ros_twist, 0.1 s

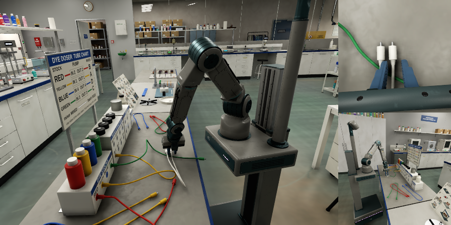R 377 -72 20, -1 -42 -91, -100 3 0, 25. Base. Camera 582 835 599, -20 -91 -35, -97 22 -3

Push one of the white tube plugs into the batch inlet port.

twist: {linear: {x: -0.009, y: -0.065, z: -0.001}, angular: {x: 0.00, y: 0.00, z: 0.00}}
gripper: {position: 0.025}
cmd_vel: {linear: {x: 0.000, y: 0.000}, angular: {z: 0.00}}
